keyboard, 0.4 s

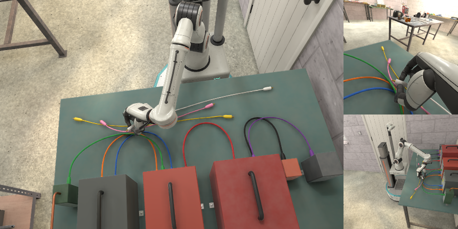R -280 1159 435, -36 90 -25, -58 -1 81, 1, tips 23 49 155, 27 80 156, 9 63 89, -14 61 79, -31 59 72. Base. Camera 2021, -7 92 40, 100 7 0

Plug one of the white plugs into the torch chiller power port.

> a6 f5 s51 k1 q16 j1 x1
